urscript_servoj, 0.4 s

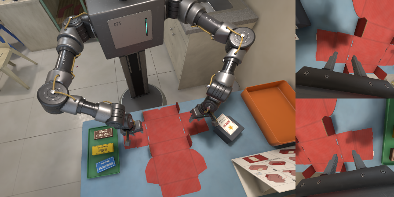R joints 89 23 -114 93 -54 0 -13, 536 -132 869, 3 20 -98, -11 -97 -20, 45. L joints 88 29 -112 83 -58 9 -41, 572 212 870, -1 -21 -98, -10 -97 21, 45. Torso joints 776. Base. Camera 810 -105 1717, -48 10 -87, 31 95 -6
servoj([1.5594, 0.3941, -1.9918, 1.6296, -0.9447, 0.0039, -0.2331]) # right
rq_move(151) # right
servoj([1.5382, 0.5068, -1.9516, 1.4410, -1.0104, 0.1550, -0.7164]) # left
rq_move(151) # left
set_torso([0.776])
set_base([0.000, 0.000, 0.0000])

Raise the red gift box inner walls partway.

servoj([1.5094, 0.4906, -2.0735, 1.7048, -0.9495, -0.0993, -0.2742]) # right
servoj([1.4856, 0.5941, -2.0239, 1.4377, -0.9892, 0.0693, -0.8132]) # left
set_torso([0.777])
set_base([0.000, 0.000, 0.0001])
